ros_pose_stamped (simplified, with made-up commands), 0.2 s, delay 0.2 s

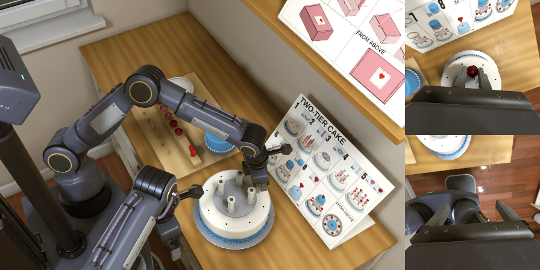R 200 -201 332, 0 0 -100, 0 -100 0, 110. L 554 -117 174, 20 -11 -97, -44 -90 1, 26. Base. Camera 95 -614 1238, 28 55 -78, 88 -47 -1
right_pose: {position: {x: 0.2001, y: -0.2009, z: 0.3325}, orientation: {x: -1.000, y: 0.000, z: -0.001, w: 0.000}}
right_gripper: {position: 0.1100}
left_pose: {position: {x: 0.5536, y: -0.1171, z: 0.1737}, orientation: {x: 0.968, y: -0.223, z: 0.110, w: 0.030}}
left_gripper: {position: 0.0257}
base: {forward: 0.0000, left: 0.0000, turn_left: 0.000}

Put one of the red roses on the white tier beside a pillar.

right_pose: {position: {x: 0.2002, y: -0.2009, z: 0.3324}, orientation: {x: -1.000, y: 0.000, z: 0.000, w: 0.000}}
left_pose: {position: {x: 0.5390, y: -0.1540, z: 0.1494}, orientation: {x: 0.971, y: -0.208, z: 0.113, w: 0.027}}
left_gripper: {position: 0.0241}
